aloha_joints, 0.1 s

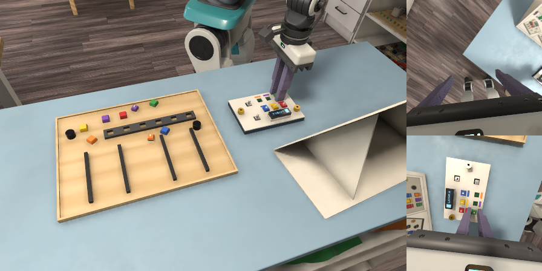R joints 109 -12 136 126 99 46 27, 290 -397 31, 0 0 -100, -68 73 0, 19. L joints 99 12 -87 88 99 -95 77, 441 0 234, 0 0 -100, 0 -100 0, 128. Torso joints 390. Base. Camera 342 -1037 552, -25 60 -76, 91 41 3
[1.726, 0.209, -1.516, 1.539, 1.720, -1.661, 1.342, 1.00, 1.900, -0.216, 2.366, 2.203, 1.731, 0.804, 0.477, 0.15, 0.390, 0.000, 0.000, 0.000]

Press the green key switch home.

[1.726, 0.209, -1.517, 1.539, 1.720, -1.661, 1.342, 1.00, 1.904, -0.219, 2.365, 2.205, 1.727, 0.805, 0.479, 0.23, 0.390, 0.000, 0.000, 0.000]
